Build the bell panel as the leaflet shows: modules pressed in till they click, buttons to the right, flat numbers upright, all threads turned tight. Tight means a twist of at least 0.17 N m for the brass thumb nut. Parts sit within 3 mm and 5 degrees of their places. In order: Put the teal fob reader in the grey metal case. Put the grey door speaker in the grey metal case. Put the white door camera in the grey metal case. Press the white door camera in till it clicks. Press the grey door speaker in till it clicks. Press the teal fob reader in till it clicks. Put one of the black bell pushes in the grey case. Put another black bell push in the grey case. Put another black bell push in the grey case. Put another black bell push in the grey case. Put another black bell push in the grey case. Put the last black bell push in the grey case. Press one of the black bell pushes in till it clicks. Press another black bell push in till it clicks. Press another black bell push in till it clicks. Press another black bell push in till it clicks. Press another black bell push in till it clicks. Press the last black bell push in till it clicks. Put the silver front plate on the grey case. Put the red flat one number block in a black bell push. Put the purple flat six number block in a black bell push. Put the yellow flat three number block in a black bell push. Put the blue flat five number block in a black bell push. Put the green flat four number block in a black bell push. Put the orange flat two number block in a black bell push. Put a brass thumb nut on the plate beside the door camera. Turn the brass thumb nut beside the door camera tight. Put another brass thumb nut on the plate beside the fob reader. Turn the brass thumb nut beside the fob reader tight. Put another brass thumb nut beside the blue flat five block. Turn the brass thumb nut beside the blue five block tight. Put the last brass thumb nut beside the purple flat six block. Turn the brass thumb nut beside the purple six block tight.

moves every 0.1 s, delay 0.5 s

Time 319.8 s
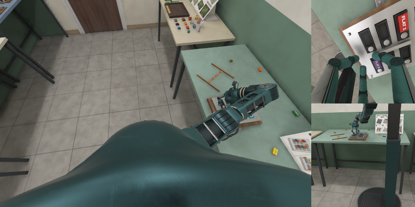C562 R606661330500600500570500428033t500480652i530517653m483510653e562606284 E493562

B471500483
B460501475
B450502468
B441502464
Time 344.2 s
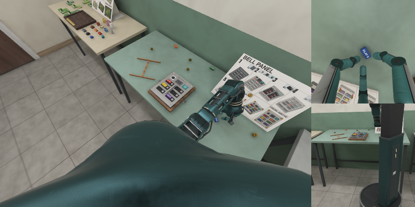C562 R603669316500600500439500579032t500484653i532519652m483510653e544623287 E493562

R502514499500499500500
R502519499
R501517500
R499514499
R497510499
hold
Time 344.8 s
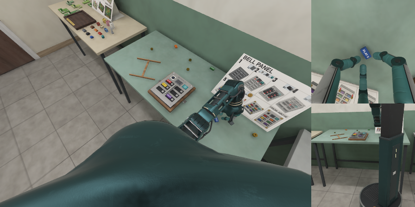C562 R604670316500600500439500579030t500484653i532519652m486508653e544623287 E493562

hold
R500500500
hold
hold
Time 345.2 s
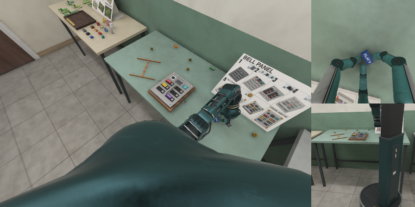C562 R604677316500600500438500579030t500484653i532519652m486508653e543624286 E493562

hold
Ri489493500
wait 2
Ri495497500
Ri493496499
Rt500500499i490494498
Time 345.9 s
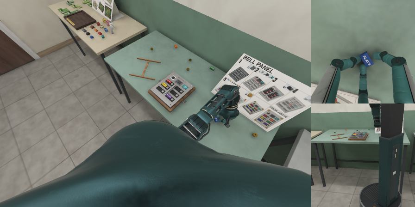C562 R603678316500600500438500579030t500484653i532519652m486508653e543624286 E493562

Rt500501499i488493497m501499499
Ri487493496
Rt500502499i486492494m502499499
Rt500503499i486492493m503498499
hold
